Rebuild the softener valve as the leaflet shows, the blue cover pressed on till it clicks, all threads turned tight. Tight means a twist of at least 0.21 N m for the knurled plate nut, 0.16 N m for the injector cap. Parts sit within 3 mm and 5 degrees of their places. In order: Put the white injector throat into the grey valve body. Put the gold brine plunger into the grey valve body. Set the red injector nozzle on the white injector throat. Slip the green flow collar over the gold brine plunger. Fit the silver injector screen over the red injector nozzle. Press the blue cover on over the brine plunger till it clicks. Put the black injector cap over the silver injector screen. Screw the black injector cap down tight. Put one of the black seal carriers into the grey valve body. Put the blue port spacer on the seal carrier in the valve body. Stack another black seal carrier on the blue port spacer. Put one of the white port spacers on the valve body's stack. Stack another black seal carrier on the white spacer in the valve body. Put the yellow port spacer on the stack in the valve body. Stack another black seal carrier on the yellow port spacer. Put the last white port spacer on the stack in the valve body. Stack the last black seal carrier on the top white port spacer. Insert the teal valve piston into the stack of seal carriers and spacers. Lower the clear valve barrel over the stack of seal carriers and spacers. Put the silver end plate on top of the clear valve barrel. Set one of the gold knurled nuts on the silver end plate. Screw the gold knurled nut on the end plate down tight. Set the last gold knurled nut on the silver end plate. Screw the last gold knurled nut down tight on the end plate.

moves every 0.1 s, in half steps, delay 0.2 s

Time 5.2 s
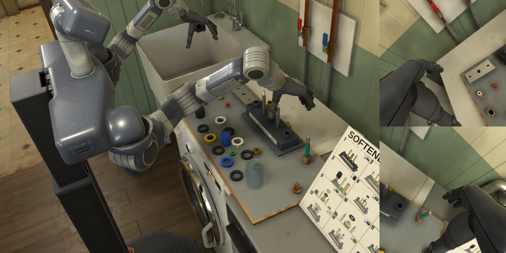C540 R550682472500600500593500536096t515488623i522605624m504606625r487591622l473597606e472673489 L489674585500600500407500464096t515512623i524395624m506394625r490460566l478461560e406671594

Rl503477458
Rr501499488
Rl500502493
R499498497r501500498l500501496
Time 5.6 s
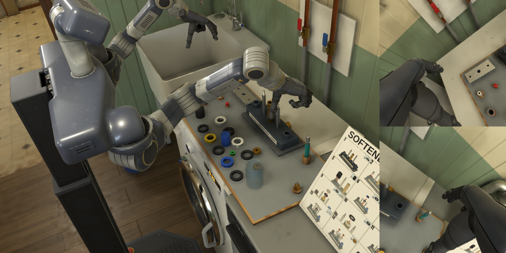C540 R550682472500600500593500536096t515488623i524605624m506606625r489539571l478538566e472673489 L489674585500600500407500464096t515512623i524395624m506394625r490460566l478461560e406671594

R502494496501500498500r500501496l500501496
R506486492503502495500e509500496
R513474489505504491500e519506490
R521464486505504487500r500500499e526510484
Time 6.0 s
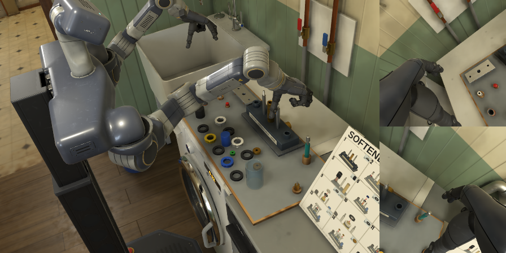C540 R551681472501600500593499536096t515488623i524605624m506606625r490540567l478539560e472673489 L489674585500600500407500464096t515512623i524395624m506394625r490460566l478461560e406671594

R526452484505504482500e531510480
R527442482507504479500e538510475
R526434480508504475500e543514468
R526426480508502472500e546518463
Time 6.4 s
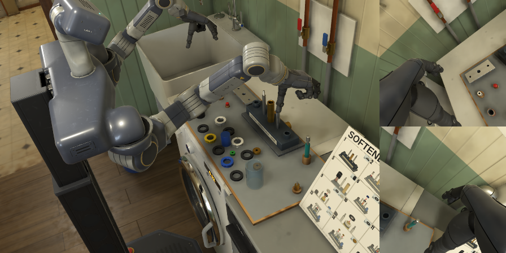C540 R556672470512599503594487533096t515488623i524605624m506606625r490540566l478539559e477675486 L489674585500600500407500464096t515512623i524395624m506394625r490460566l478461560e407671594

R524422481504500471500e551516454
R519422485501498471500e554516447
R514426491501496471500e553518442
R508434497499492472500e552520434
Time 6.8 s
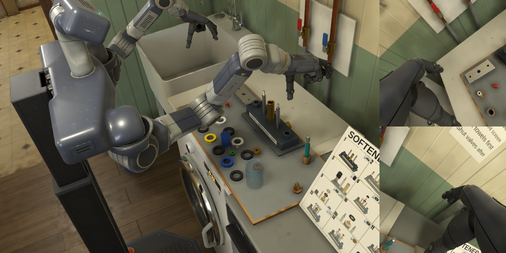C540 R562656467532594506589467531096t515488623i524605624m506606625r490540566l478539559e487678478 L489674585500600500407500464096t515512623i524395624m506394625r490460566l478461560e406671594

R500446504495488475500e549522426
R495460509492486480500e548520419
R493478514489486486500e544516415
R492498516488486492500e538516409
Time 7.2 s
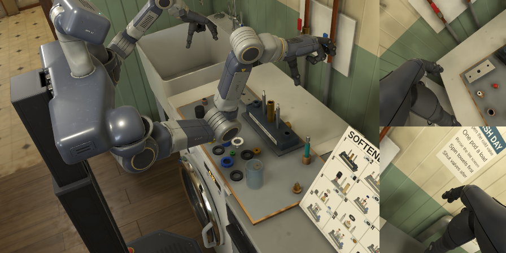C540 R564642467549587506579452538096t515488623i524605624m506606625r490540566l478539559e498682464 L489674585500600500407500464096t515512623i524395624m506394625r490460566l478461560e406671594

R489514512489488499500e533512406
R487530507493492505500e526512401
R488542501495496509500e520508396
R488552494499500515500e512506398
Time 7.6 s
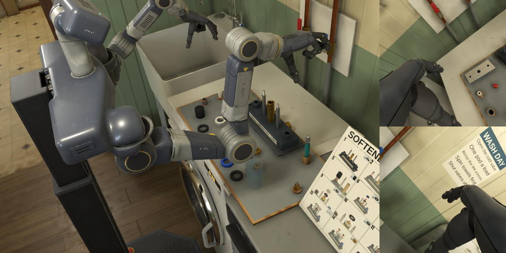C540 R563643471553585503573453550096t515488623i524605624m506606625r490540566l478539559e507685444 L489674585500600500407500464096t515512623i524395624m506394625r490460566l478461560e406671594

R488562485502506519500e506502402
R487570477502510521500e499500402
R486574470505514525500e492496406
R483576467506516528500e488494410
